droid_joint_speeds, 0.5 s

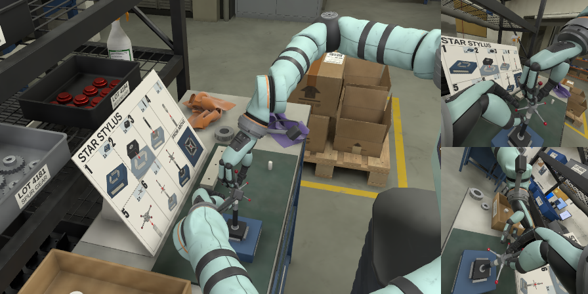R joints 81 47 -77 109 83 -61 50, 454 -14 1052, -1 -1 -100, 62 78 -2, 3, tips 12 31 104, 20 48 106, 5 46 105. L joints 57 50 -65 94 126 -34 22, 468 22 1032, -40 -72 -57, -87 49 0, 7, tips 12 -25 105, 13 -53 106, 5 -37 62. Torso joints 341. Base. Camera 284 649 1649, 24 -77 -59, -96 -28 -2

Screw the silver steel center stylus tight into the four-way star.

[0.31, -0.37, -0.25, 0.04, 0.07, -1.34, 2.61, 1.00, -0.004, -0.020, 0.008, 0.002, 0.013, 0.004, 0.000, 0.008, 0.004, 0.00, 0.00, 0.00, 0.00, 0.00, 0.00, 0.00, 0.91, 0.000, 0.000, 0.000, 0.000, 0.000, 0.000, 0.000, 0.000, 0.000, -0.001, 0.000, 0.000, 0.000]
